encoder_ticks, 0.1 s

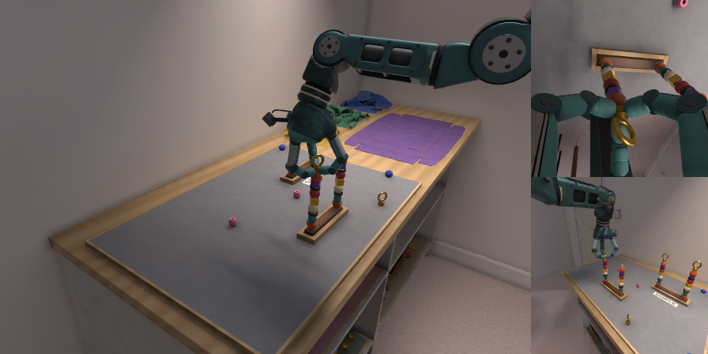R joints -9 41 52 23 -79 119, 591 95 169, -9 -21 -97, -36 -90 23, 11, tips 0 -13 135, 12 7 136, -12 7 136. Torso joints 836. Base. Camera 260 738 510, 52 -73 -44, -81 -59 2
1946,2511,2634,2313,1151,3404,11,0,-13,135,12,7,136,-12,7,136,836,0,0,2048

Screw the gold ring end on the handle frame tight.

1936,2482,2690,2198,1242,3750,0,0,-9,133,4,2,130,-4,2,129,836,0,0,2048
